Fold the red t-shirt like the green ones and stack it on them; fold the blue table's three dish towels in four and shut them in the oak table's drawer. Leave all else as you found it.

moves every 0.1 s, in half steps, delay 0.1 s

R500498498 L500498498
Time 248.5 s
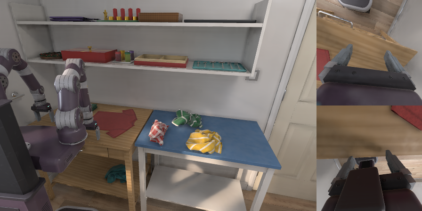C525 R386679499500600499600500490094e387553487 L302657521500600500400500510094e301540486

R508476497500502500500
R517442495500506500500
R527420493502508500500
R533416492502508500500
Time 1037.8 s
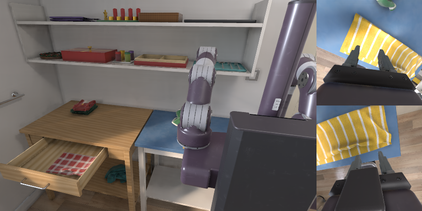C525 R646656457509591541597501475052e639534425 L568651496510595530598485514054e555532454

R499498498500500500500 L501498497
hold
hold
hold
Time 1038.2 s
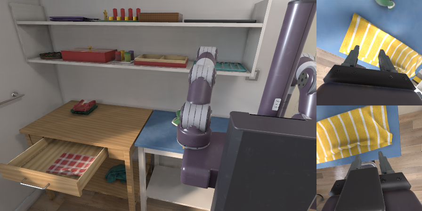C525 R645656457509591540597501477052e638534425 L570651496510595529598486512057e555532454

hold
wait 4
R500500500
hold
hold
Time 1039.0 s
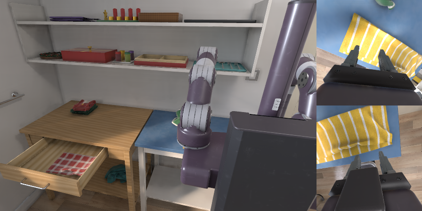C525 R645656457509591540597501477055e638534425 L570651496510595529598486512057e555532454

hold
B500503496
B500513483
B500526465
R492496501 B500538450
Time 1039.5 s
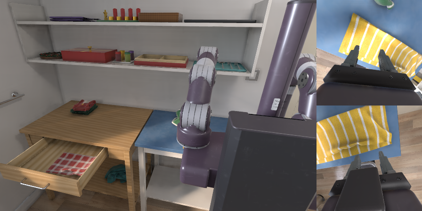C525 R646656456509591540597501475055e637534424 L571651497510595529599486510057e555532455

B500546440
B500548437
B500545441
B500537450
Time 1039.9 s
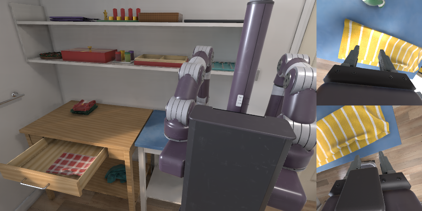C525 R640656449516591538591501459055e628534418 L573651501516595527599486494057e552532463

B499526464
B499513482
hold
hold
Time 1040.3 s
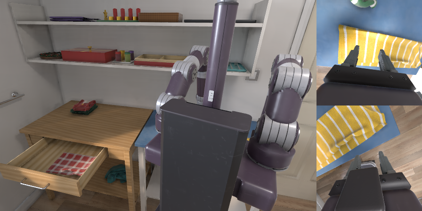C525 R637656444520591536586501449055e622534415 L576651504518595525597486483057e551532467

hold
hold
hold
hold
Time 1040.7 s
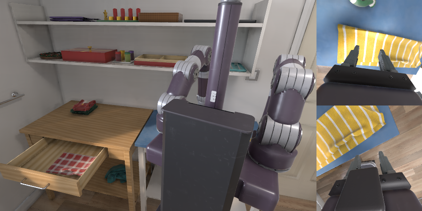C525 R638656444520591536586501449055e622534415 L577651503518595525597486483057e551532467

hold
hold
R475508520497492502500 L526510506498500501500
R449516542493484505500 L552522513496500505500
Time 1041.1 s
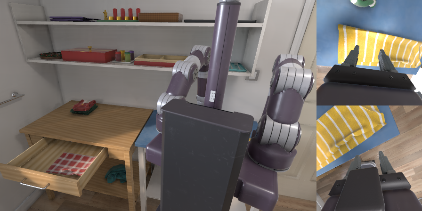C525 R638656444520591536586501449055e622534415 L577651503518595525597486483057e551532467

R440522551490480507500 L562530516495500506500
R442524550490478507500 L561532514497500507500
R445526547491478504500 L558532511496500505500
R448528545491480504500 L557532509498500504500
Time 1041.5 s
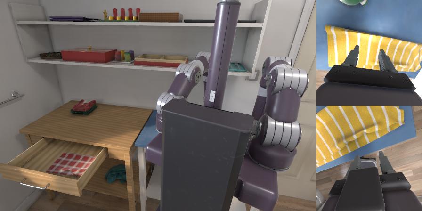C525 R628660452513594532591501459055e615538422 L588656506515597521598488483057e559541468

R450530547491480504500 L556536508498500504500
R452532547489480502500 L556540508496502505500
R454536546488484504500 L553542507495502506500
R456540545486490505500 L552544505495502506500
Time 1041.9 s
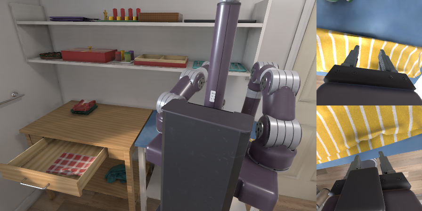C525 R617668464506597525597500475055e609545430 L602665509510598518598493483057e566554469

R460542544486492505500 L551548504495502506500
R462542540487492502500 L547548502496502505500
R475526524491496501500 L527530501
R488506508 L509508499500500500500
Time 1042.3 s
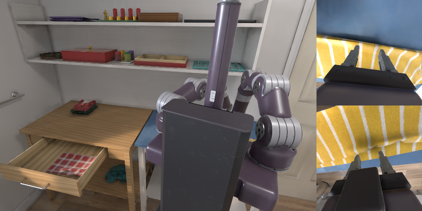C525 R609677473502599515598501481055e604555437 L613676510505599513598498482057e572571469

hold
hold
hold
hold
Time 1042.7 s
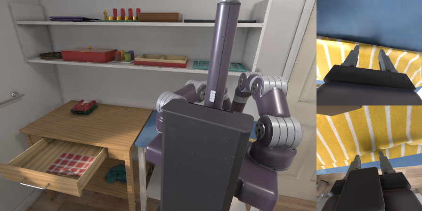C525 R607678474502599514598501482055e603557438 L614677510505599513598498482057e573574469

R502500499 L500500500
R502500499
hold
hold
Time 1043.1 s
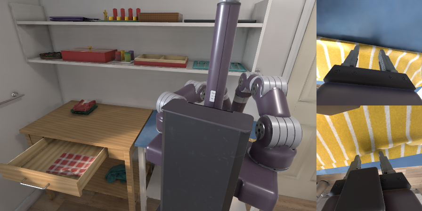C525 R608679475502599514598501482055e603557438 L614677511505599513598498482057e573574469

R499508496 L502510496
R499520496 L504522495
R501526494 L507528495
R500524493 L507524495500500500497
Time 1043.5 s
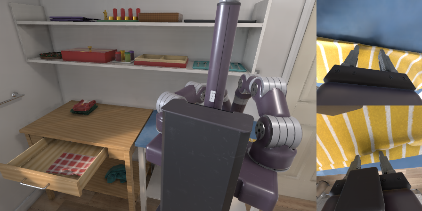C525 R608682474502599514598501482055e604559439 L615680510505599513598498482057e573577468

R498514494 L502514496500500500496
hold
hold
R499504498 L501510497501500497503
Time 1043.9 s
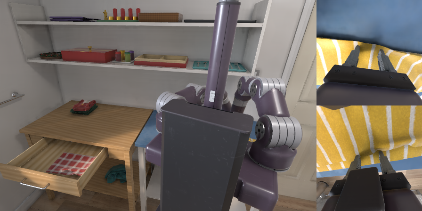C525 R608684474502599514598500482055e604562439 L616682510504599513598498482054e574581468

hold
hold
L498510497499500498497
L498510497499500498490
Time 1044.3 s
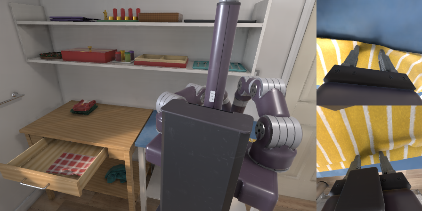C525 R608684474502599514598500482055e604562439 L616682510504599513598498482057e574581468

R499504498500500500490 L498510497499500498490
R499504498501500502490 L501508497499500498495
R499504498501500502490 L501508497
hold
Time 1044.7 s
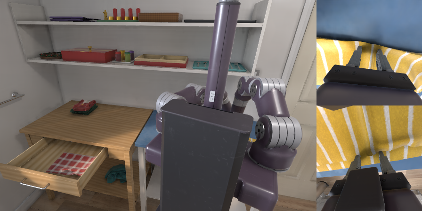C525 R608684474502599514598500482055e604562439 L616682510504599513598498481043e574581468

R499504498500500500490
R496504498500500500497
hold
R498504497501500502497
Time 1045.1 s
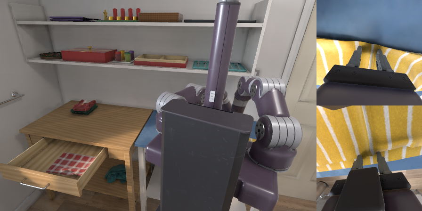C525 R608684474503599514598500482043e604562439 L616682510504599513598498481043e574581468

hold
hold
R498504497498500501500
R499504498498500501490 L501508497501500497490
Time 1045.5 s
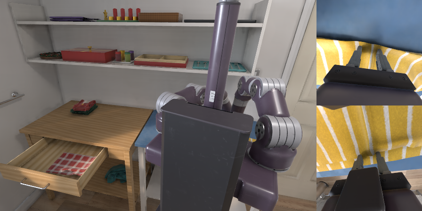C525 R608684473502599514598500482041e604562439 L616682510504599513598498481043e574581468

R499504498500500500490 L501508497501500497490
R497504499500500500497 L501508497500500500493
hold
hold
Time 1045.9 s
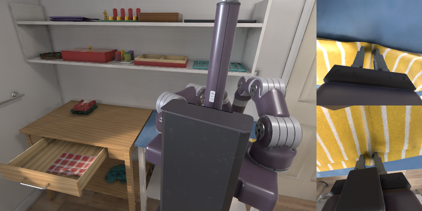C525 R608684473502599514598500482029e604562439 L616682510504599513598499481029e574581468

hold
R499504498501500502490 L501506497501500497490
R499504498501500502490 L501506497501500497490
R498504497500500500495 L498506497499498498495
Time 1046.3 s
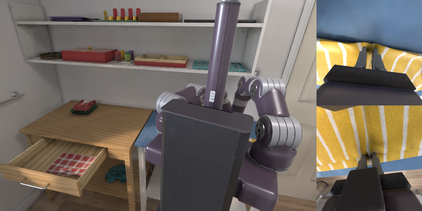C525 R608684474502599514598501482019e604562439 L616682510504599513598498481019e574581468

hold
L499506498500500500500
hold
R498504497500500500492 L499506498502500499493
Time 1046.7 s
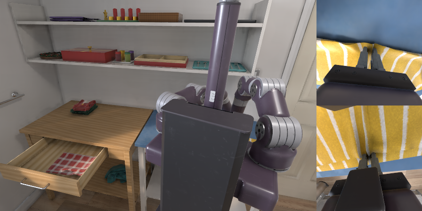C525 R608684474502599514598500482015e604562439 L616682510504599513598498481015e574581468

R498504497498500501492 L499506498502500499493
hold
hold
R498504497500500500500
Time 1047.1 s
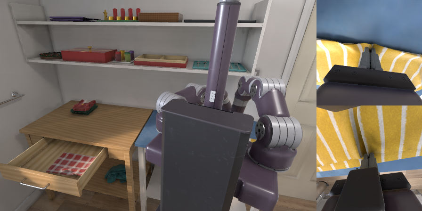C525 R608684474502599514598501482005e604562440 L616682510505599514598498481007e574580468

hold
hold
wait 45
R498488497503500501500 L497490495
R498474497506500501500 L497476495
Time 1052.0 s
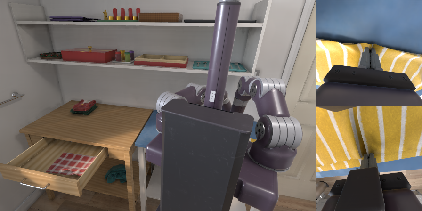C525 R608684474502599514598500482005e604562440 L616682510505599514598498481007e574580468

R496464498507500500495 L499464496499500498495
R496460498508500497500 L498462494
R496460498508500497500 L498462494
R497464499507500500500 L499466496
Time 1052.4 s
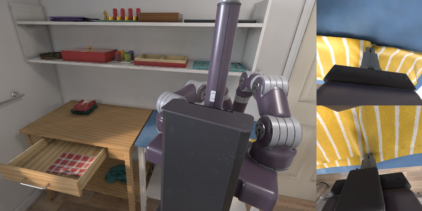C525 R608677474502598519598501482002e603555437 L616676509505599513598497481002e574573468

R498478501504500499500 L501478497
L499492498
hold
hold
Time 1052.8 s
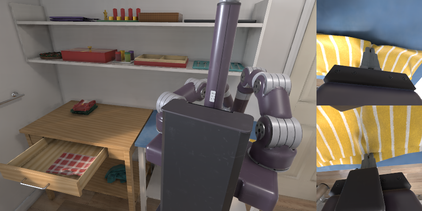C525 R608672474503597522598501482002e603551435 L616671509505599513598497481002e574569467

hold
hold
R498498497
L498498497
R498498497
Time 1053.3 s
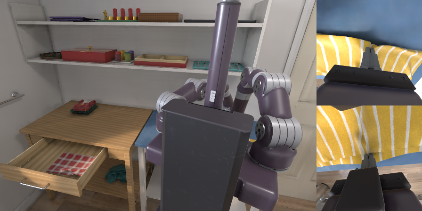C525 R608672474503597522598501482002e603551435 L616671509505599513598497481002e574569467

hold
hold
hold
R499480498504500499500 L499478498
R498460497511500498500 L499458498502500499500
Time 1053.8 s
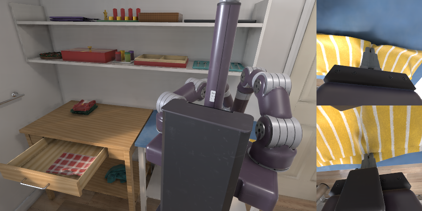C525 R607672474503597523598501482002e603550435 L616671509505599513598497481002e574569467

R497450495513500498500e497458485 L498448497e498476497
R498448497512500496500 L498448497
R499446498511500498500 L499446498503500501500
R499446498512500499500 L499446498
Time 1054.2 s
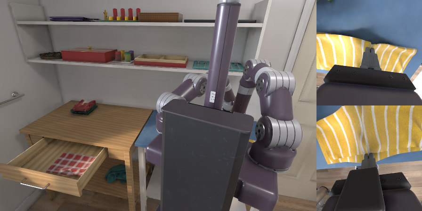C525 R607661473504595532598502482002e602542431 L616660509506599514598497481002e572561466

R498444497512500499500 L499444496504500499500
R498440497509500499500 L499438496506500498500
R498438494509500499500 L498436494506500498500
R497436492509500499500 L498436494506500498500
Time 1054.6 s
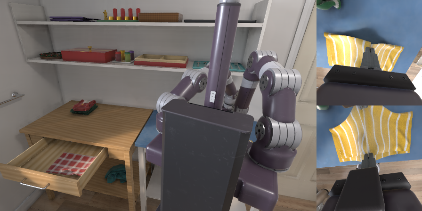C525 R607649473504592539598503483002e602532425 L616648508507598518598496481002e570551463

R497438492509500499500 L498438494508500497500
R498440494509500499500 L497438495508500497500
R498442494506500498500 L497440495506500498500
R497444492506500498500 L498444494506500498500
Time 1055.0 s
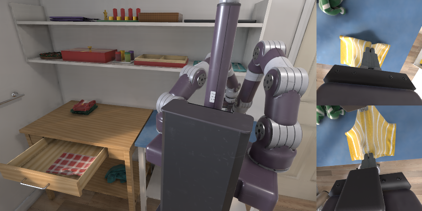C525 R607636472505589545598503483002e601522416 L615635507509597523598495481002e567540459

R495448493506500498500 L498446494506500498500
R497448492504500499500 L498446497506500498500
R497448492504500499500 L499448496506500498500
R497450492506500501500 L498452494506498498500
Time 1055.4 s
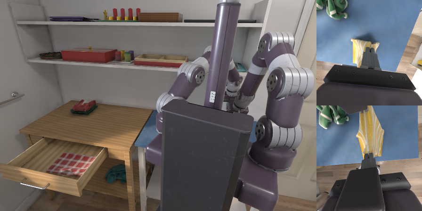C525 R607624471506587549598503483002e599515407 L615623506511596526598495481002e564532455

R496452491507500500500 L497452495506498498500
R497456492 L498458497505500497500
R495474493502500499500e496490481 L499474498e498478497
R498490497502500499500e498494497 L500490500e502490503
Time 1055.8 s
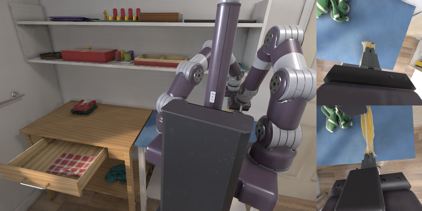C525 R606615470506585552598504483002e598510399 L615614504512595530598493481002e561526451

hold
hold
hold
hold
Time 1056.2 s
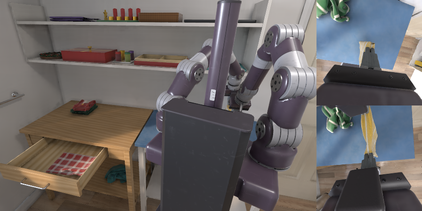C525 R607615470506585552599503483002e598509398 L615614504512595529598493481002e561524451

hold
hold
hold
hold
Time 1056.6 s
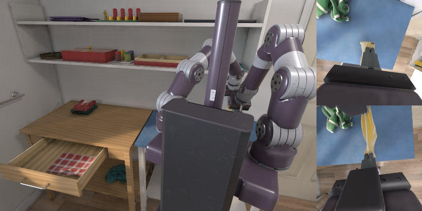C525 R606615470506585553599503483002e598509398 L615614504512595530598493481002e561524451

hold
hold
hold
hold
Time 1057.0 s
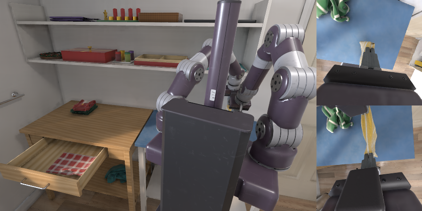C525 R606615470506585553599503483002e598509398 L615614504512595530598493481002e561524451

hold
hold
hold
hold
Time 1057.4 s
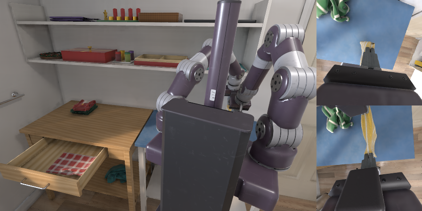C525 R606615470506585553599503483002e598509398 L615614504512595530598493481002e561524451

hold
hold
hold
hold
hold
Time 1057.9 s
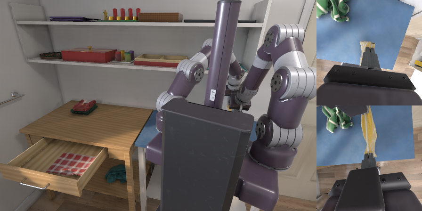C525 R606615470506585553599503483002e598509398 L615614504512595530598493481002e561524451

hold
hold
B498502500
B494507500
B488513500
